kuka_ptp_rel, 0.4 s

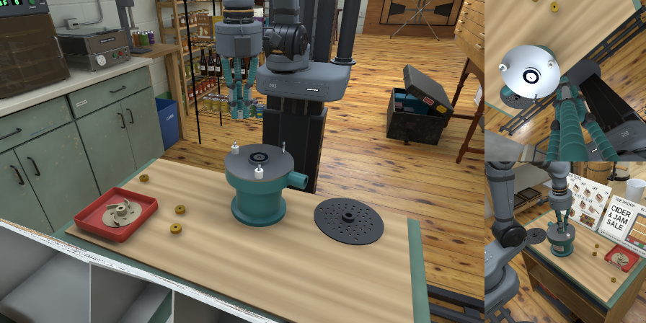R joints -9 17 2 125 -17 62 -24, 465 -13 1065, 0 -1 -100, 0 -100 1, 16. Torso joints 806. Base. Camera 1078 255 1334, -78 -34 -52, -38 92 -2

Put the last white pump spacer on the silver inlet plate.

PTP_REL {A1 -10.86, A2 -2.84, A3 2.50, A4 -2.88, A5 -0.14, A6 0.44, A7 13.57}
GRIP(10.5)
